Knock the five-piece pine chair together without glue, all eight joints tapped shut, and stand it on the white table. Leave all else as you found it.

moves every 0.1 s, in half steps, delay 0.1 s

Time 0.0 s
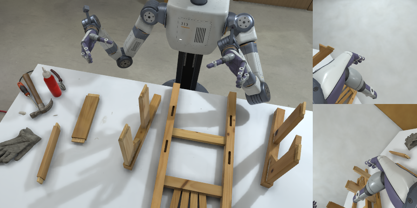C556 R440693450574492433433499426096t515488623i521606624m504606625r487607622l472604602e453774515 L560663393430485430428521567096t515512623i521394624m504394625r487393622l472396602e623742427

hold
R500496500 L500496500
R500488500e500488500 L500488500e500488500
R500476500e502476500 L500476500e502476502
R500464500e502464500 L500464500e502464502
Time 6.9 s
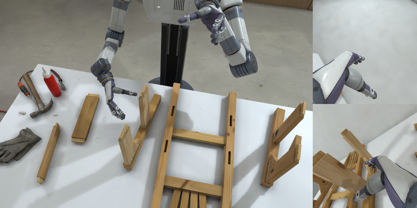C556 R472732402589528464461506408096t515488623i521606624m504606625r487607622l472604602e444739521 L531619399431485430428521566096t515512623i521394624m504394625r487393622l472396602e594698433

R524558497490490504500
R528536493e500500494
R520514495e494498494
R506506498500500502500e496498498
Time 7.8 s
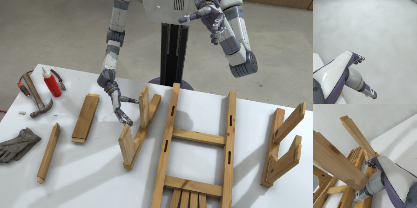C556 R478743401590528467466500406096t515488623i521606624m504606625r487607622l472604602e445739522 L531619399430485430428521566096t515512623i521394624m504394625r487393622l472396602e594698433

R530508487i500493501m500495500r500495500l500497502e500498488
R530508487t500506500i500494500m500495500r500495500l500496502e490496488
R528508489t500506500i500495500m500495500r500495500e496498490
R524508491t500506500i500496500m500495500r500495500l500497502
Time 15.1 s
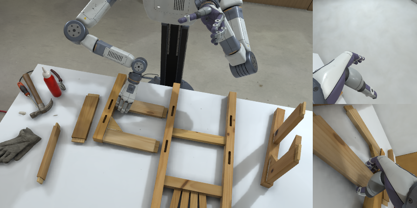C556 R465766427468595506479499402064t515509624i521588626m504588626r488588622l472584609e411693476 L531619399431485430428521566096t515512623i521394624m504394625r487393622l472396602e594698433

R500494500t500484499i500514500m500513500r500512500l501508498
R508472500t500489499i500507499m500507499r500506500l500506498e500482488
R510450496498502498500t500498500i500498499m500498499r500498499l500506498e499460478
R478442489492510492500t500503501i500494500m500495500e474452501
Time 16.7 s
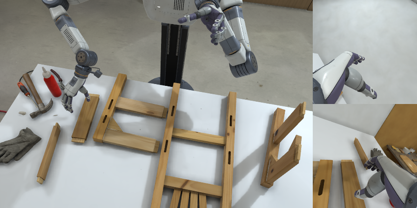C556 R411742410506597476429487431080t515499624i521594625m504594625r488595621l473595607e386673507 L531619399430485430428521566096t515512623i521394624m504394625r487393622l472396602e594698433

R422494453485532485500
R428498449484534487500
R434502446484536489500
R446510442486534489500e520516453
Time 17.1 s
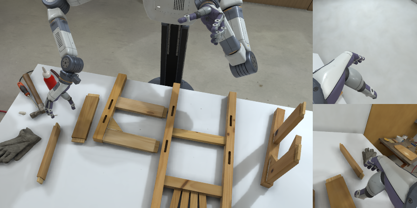C556 R394741399509593463413489452080t515499624i521594625m504594625r488595621l473595607e387674506 L531619399431485430428521566096t515512623i521394624m504394625r487393622l472396602e594698433

R454516436486534491500e528520441
R465522431484536495500
R475530429484536495500
R486534435484534495500
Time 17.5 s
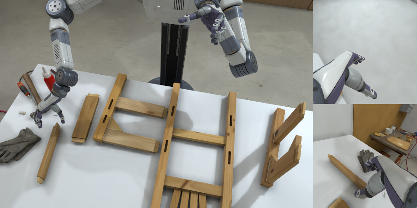C556 R385744385503588452403491476080t515499624i521594625m504594625r488595621l473595607e393679494 L531619399431485430428521566096t515512623i521394624m504394625r487393622l472396602e594698433

R494536446486530495500
R499536460490520496500
R501532470494512498500
R501520486
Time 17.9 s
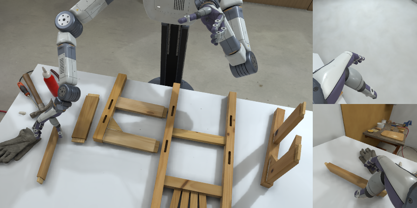C556 R383751374498583445400494495080t515499624i521594625m504594625r488595621l473595607e403686481 L531619399431485430428521566096t515512623i521394624m504394625r487393622l472396602e594698433

hold
hold
hold
R500504496t500505500i500495500m500495500r500495500l500495502
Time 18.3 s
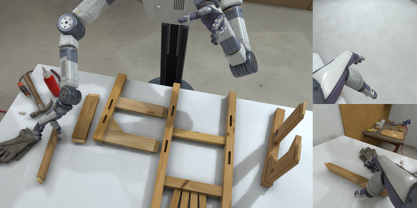C556 R383753373497583444400493496080t515499624i521594625m504594625r488595621l473595607e406688479 L531619399430485430428521566096t515512623i521394624m504394625r487393622l472396602e594698433

R500508492
R500512490t500505500i500495500m500495500r500495500l500495502
R498514492498500500500t500505500i500495500m500495500r500495500l500495501e509496486
R500514492t500505500i500495500m500495500r500495500
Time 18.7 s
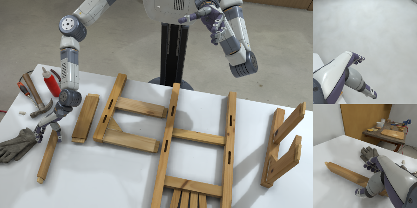C556 R383755371497583444400493496070t515504624i521589625m504589625r488590621l473589609e408689477 L531619399431485430428521566096t515512623i521394624m504394625r487393622l472396602e594698433

R500512490t500505500i500495500m500495500r500495500l500497500
R500512490t500505500i500495500m500495500r500495500l500497499e515498485
R498514490t500504500i500495500m500495500r500495500l500497500e517496483
R500512490t500504500i500495500m499495500r500495500l500496500e517498483
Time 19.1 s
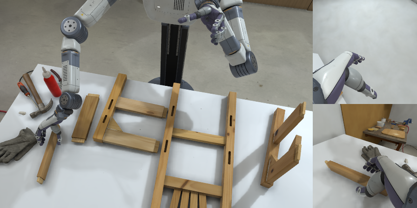C556 R383758369497583444400493496058t515510624i521582625m505583625r488583621l473584609e410688474 L531619399431485430428521566096t515512623i521394624m504394625r487393622l472396602e594698433

R500512492t500504500i500495500m499495500r500495500l500495500e515502487
R498510494t500504500i500495500m500495500r500495500l500496500e513500486
R498510494t500504500i500495500m500495500r500495500l500496500e513500486
R498508494t500504500i500495500m500495500r500495500l500496500e513500486
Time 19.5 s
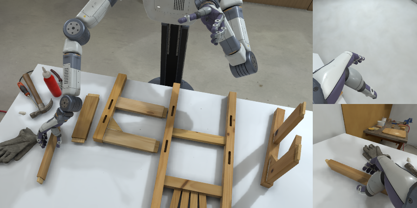C556 R383760368497583444400493496047t515514624i521576625m504577625r488577621l473579609e413688471 L531619399431485430428521566096t515512623i521394624m504394625r487393622l472396602e594698433

R500510494t500504500i500495500m500495500r500495500e514500489
R500508494t500504500i500495500m500495500r500495500l500496500
R500506496t500504500i500495500m500495500r500495500l500496500
Rt500505500i500495500m500495500r500495500l500496500
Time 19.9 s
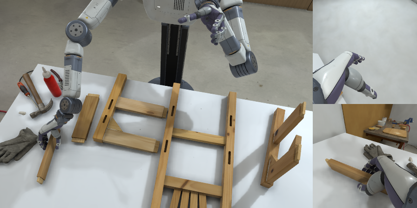C556 R383762366497583444400493496036t515519624i521570625m504571625r488571621l473574609e416688469 L531619399431485430428521566096t515512623i521394624m504394625r487393622l472396602e594698433

R500502500t500505500i500495500m500495500r500495500l500496500
Rt500505500i500495500m500495500r500495500l500495500
Rt500505500i500495500m500495500r500495500l500495500
Rt500505500i500495500m500495500r500495500l500495500
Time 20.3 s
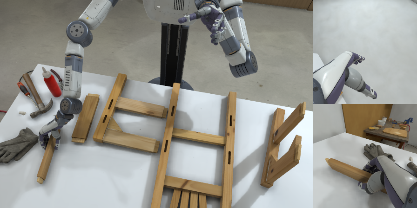C556 R383763366497583444400493496025t515524624i521565625m504565625r488565621l473568609e417689468 L531619399430485430428521566096t515512623i521394624m504394625r487393622l472396602e594698433

Rt500505500i500501500m500495500r499495500l500495500
Rt500505500i500502500m500495500r499495500l500495500
Rt500505500m500495500r500495500l500495500
Rt500501500i500499500m500499500r500496500l500494500
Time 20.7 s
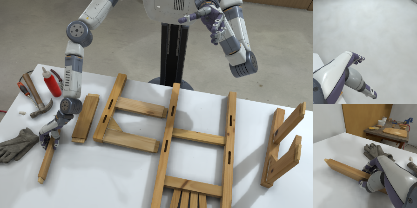C556 R383763366497583444400493496017t515530625i521564626m504560626r487559622l473562609e417689468 L531619399431485430428521566096t515512623i521394624m504394625r487393622l472396602e594698433

Rt501519494i500489497m500494497l500496500
Rt504537482i499479492m501489494r501495498
Rt506547471i499474488m501485492r501493497
Rt506545473m501485492r501492497
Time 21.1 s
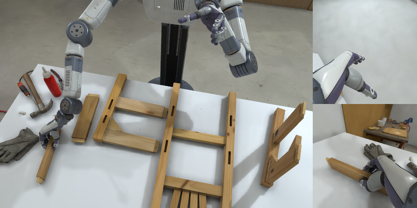C556 R383763366497583444400493496012t516534624i521562625m504559626r487557622l472558609e417689468 L531619399431485430428521566096t515512623i521394624m504394625r487393622l472396602e594698433

Rt505544473i499472487m501483491r501493497l500498500
hold
Rt503542474i501470486
Rt502543474
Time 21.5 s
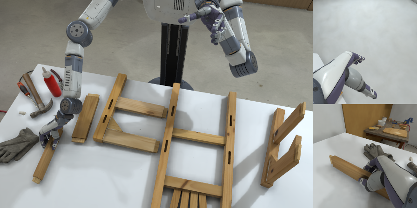C556 R383763366497583444400493496010t519535623i521563626m504558625r488554621l472556609e417689468 L531619399431485430428521566096t515512623i521394624m504394625r487393622l472396602e594698433

R500488500
R500464500498502498500
R504454502496508492500
R512460504493516482500t500543474r500497499
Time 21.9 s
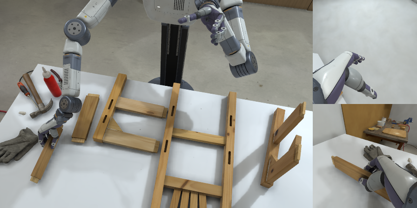C556 R383758366497582443400495498010t519535623i519563625m504558625r488553620l472556609e415687469 L531619399430485430428521566096t515512623i521394624m504394625r487393622l472396602e594698433

R522468507491522476500
R532472511489526474500
R540472511489526474500
R544472514489526476500
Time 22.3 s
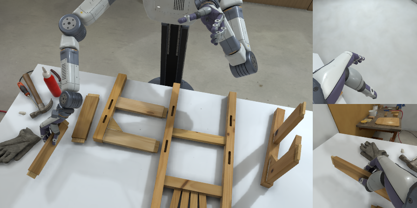C556 R389752368501578438402512514010t519535623i519563625m503558625r488554621l472556609e410683472 L531619399430485430428521566096t515512623i521394624m504394625r487393622l472396602e594698433

R547472516489526476500
R551474518489526476500t499543474
R551474520489526474500
R553474520487526473500
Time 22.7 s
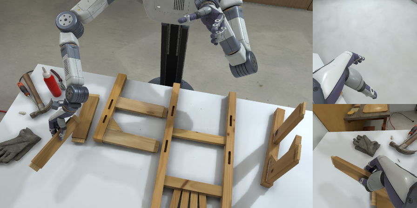C556 R399746371502572431410531530010t518535623i519563625m503558625r488554621l472556609e407681474 L531619399430485430428521566096t515512623i521394624m504394625r487393622l472396602e594698433

R551476520487526473500
R553476520489524474500
R551476520489524474500t498542474i500469485
R551476522487524473500
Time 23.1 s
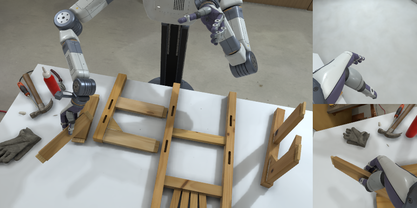C556 R410740375502566425425550542010t518535623i519563625m503558625r488554621l472556609e405681476 L531619399430485430428521566096t515512623i521394624m504394625r487393622l472396602e594698433

R551478524487524473500
R549478522489524474500i498471486r501495498
R547476522489524472500
R545478522489524472500t500544474i498473487
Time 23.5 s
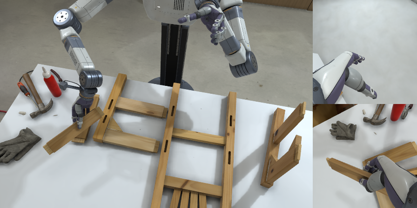C556 R420735380499559419445567549011t516534623i522561625m504558625r487556621l472556609e403682479 L531619399430485430428521566096t515512623i521394624m504394625r487393622l472396602e594698433

R543480524489522472500
R543478524489522472500
R541478524489522472500
R541480524489524472500
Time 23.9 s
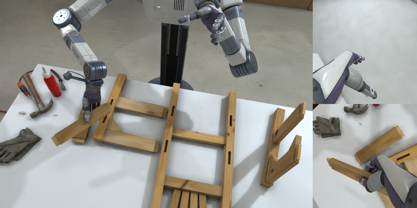C556 R430730384497552415469581550011t516534623i520561625m503558626r488556622l472556609e402684482 L531619399430485430428521566096t515512623i521394624m504394625r487393622l472396602e594698433

R539480523489524472500
R537480523489522472500
R535480523489522472500
R533482521489522472500
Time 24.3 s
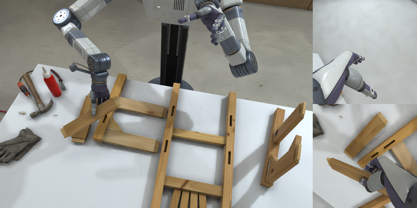C556 R437726389492546412495588547011t516534623i520561625m503558626r488556622l472556609e400686485 L531619399430485430428521566096t515512623i521394624m504394625r487393622l472396602e594698433

R531482521491522472500
R531482523491522472500
R529482523489522470500
R527484521489522470500
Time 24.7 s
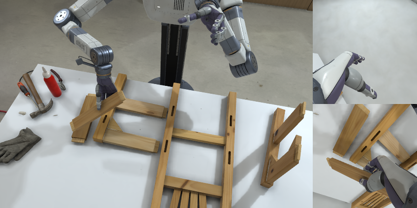C556 R444722394487542410521590539011t516534623i520561625m503558626r488556622l472556609e399689488 L531619399430485430428521566096t515512623i521394624m504394625r487393622l472396602e594698433

R525486521491522472500
R525486519491522472500
R523486519491524472500t500543475m501483491r501493497
R521488519491524472500e495510518
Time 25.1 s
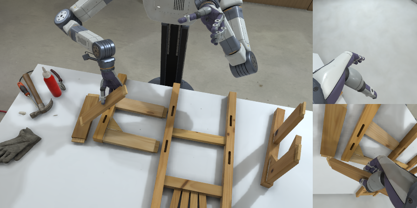C556 R449719398480540410546585527011t516534623i520561625m503558626r488556622l472556609e399692492 L531619399430485430428521566096t515512623i521394624m504394625r487393622l472396602e594698433

R517490519491522472500
R515488517491522472500i500472486m505483491r501494498
R515492515491524472500
R514492513491524472500
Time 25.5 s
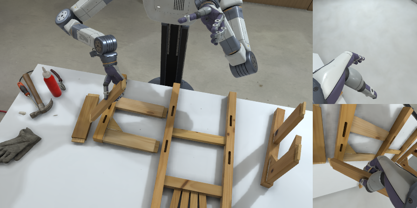C556 R453716402473539412566574513011t515534623i520561625m500558625r487555621l472556609e398695496 L531619399430485430428521566096t515512623i521394624m504394625r487393622l472396602e594698433

R514494511491524472500
R510496510489524472500
R508500508491522474500
R506502504493520476500t499543475m505482490
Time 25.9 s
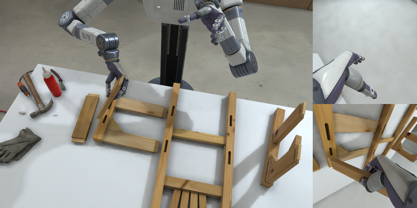C556 R455715404466540415581559495011t515534623i519561625m500558625r487555621l472556609e399700501 L531619399430485430428521566096t515512623i521394624m504394625r487393622l472396602e594698433

R504508502493516482500
R502522502494512488500
R502522500
R500512500
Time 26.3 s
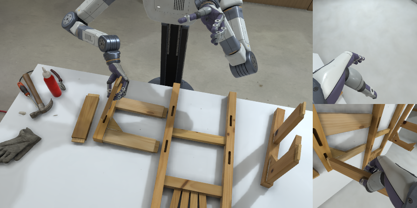C556 R455718405462541417586548484011t515534623i520561625m503558625r488556622l472556609e400704504 L531619399430485430428521566096t515512623i521394624m504394625r487393622l472396602e594698433

hold
hold
hold
R502506502502496502500
R502512502504494502500
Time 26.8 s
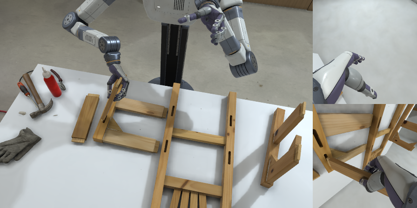C556 R455719405462540417586548484011t515534623i520561625m503558625r488556622l472556609e401705505 L531619399431485430428521566096t515512623i521394624m504394625r487393622l472396602e594698433

R500516500506492504500
R500514500504492504500e492488498
R500512500
R502510502502498500500
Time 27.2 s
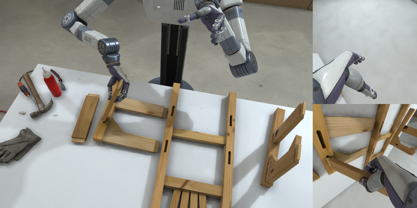C556 R455722405465542416586551490011t515534623i520561625m503558625r488556622l472556609e400704505 L531619399431485430428521566096t515512623i521394624m504394625r487393622l472396602e594698433

R504506504
R504504506
R504502506
R502500506
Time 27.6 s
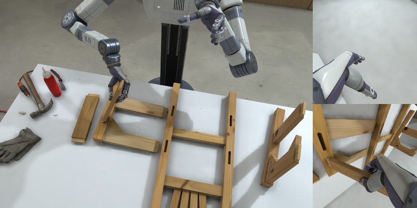C556 R456724406466543416586551491011t515534623i520561625m503558625r488556622l472556609e400704505 L531619399431485430428521566096t515512623i521394624m504394625r487393622l472396602e594698433

R502500504
R502500504
R508502502
R510502500500500498500
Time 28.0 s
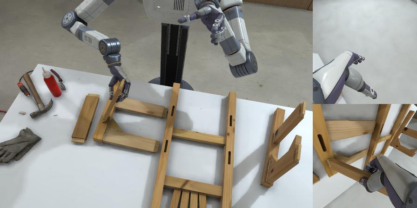C556 R457724407466543416586551491011t515534623i520561625m503558625r488556622l472556609e400704506 L531619399430485430428521566096t515512623i521394624m504394625r487393622l472396602e594698433

R496498496502500490500
R476492495503500480500t499543475m502482490r501492497
R462490495505500474500
R460492497505500474500
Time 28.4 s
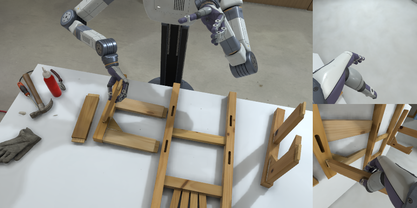C556 R455723406470547417590543491011t515533624i520560625m506558625r488556622l472556609e399703507 L531619399430485430428521566096t515512623i521394624m504394625r487393622l472396602e594698433

R462494495505502474500i499474487m497485492
R462498495505502474500
R460500495505500476500
R460504495505500478500t501545475i498476488m500484491
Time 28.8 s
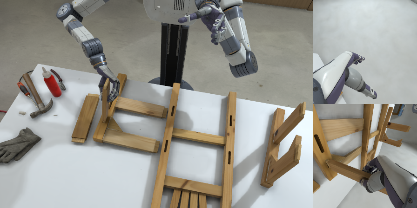C556 R447722405479554418596525492011t513532624i522560625m504558625r487556622l472556609e394699513 L532619399430485430428521566096t515512623i521394624m504394625r487393622l472396602e594698433

R470508495505500486500
R482512497
Rt504545475i500474488m503483491r501492496
R498510500
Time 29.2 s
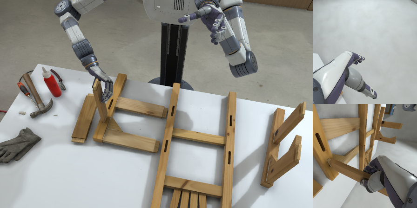C556 R442722404484557419598516492011t511532624i519560624m502557625r488556622l472556609e392696516 L531619399430485430428521566096t515512623i521394624m504394625r487393622l472396602e594698433

hold
Rt504546474i499476488m500485492r500493497
hold
R500504500502500502500t504546474m498486493r501494497
R504486500502500504500e496490494
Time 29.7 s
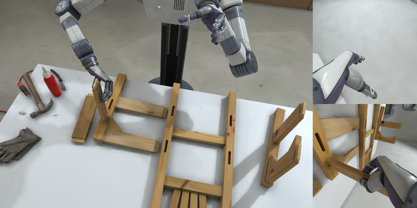C556 R442721404484557419598516492012t513532624i521559624m507558625r487555621l472556609e392696516 L532619399431485430428521566096t515512623i521394624m504394625r487393622l472396602e594698433

R512480500500502510500
R522486501497504516500t506546474m501484492
R530500503495504520500
R528502501495504522500
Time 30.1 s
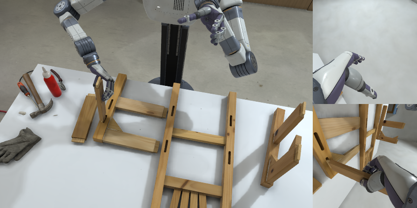C556 R444719404479556420597522490012t512532624i520559625m504558625r487556621l472556609e392695514 L531619399430485430428521566096t515512623i521394624m504394625r487393622l472396602e594698433

R528504501495504520500
R528504501497504520500
R526506503497504520500
R528504503495504522500
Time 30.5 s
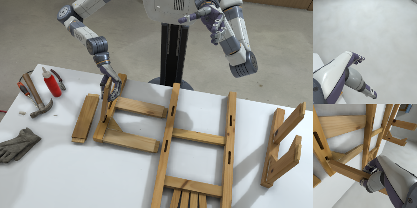C556 R450720405469549419592536487012t513532624i521559625m505558625r487556621l472556609e396700509 L531619399431485430428521566096t515512623i521394624m504394625r487393622l472396602e594698433

R526506503495504520500
R524504501497504518500
R516502501500502512500t507546473m500485492
R508500500
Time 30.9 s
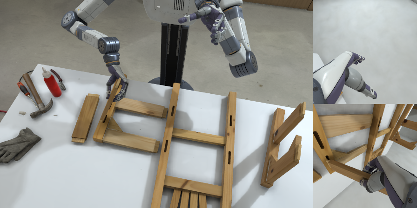C556 R455721405460542418586548483012t513532624i521559625m505558625r487556621l472556609e400704504 L531619399431485430428521566096t515512623i521394624m504394625r487393622l472396602e594698433

hold
R500500502498500500500
hold
hold
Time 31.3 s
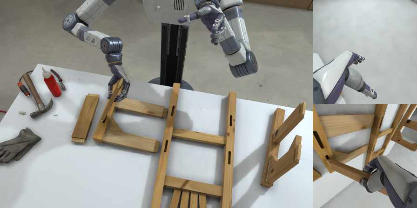C556 R456721405459541418585550482012t513532624i521559625m505558625r488556621l472556609e401705504 L531619399430485430428521566096t515512623i521394624m504394625r487393622l472396602e594698433

R500508498504500498500
R500518498506500496500
R500518500t508546473
R500512502
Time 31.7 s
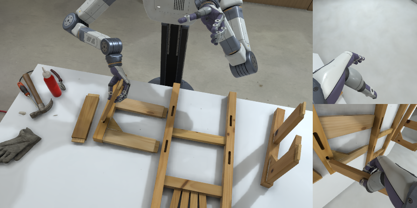C556 R456722405460543419585549483012t514532624i521559625m505558625r488556621l472556609e402705504 L531619399431485430428521566096t515512623i521394624m504394625r487393622l472396602e594698433

R502506504
R504504504
R506502506
Re496494500
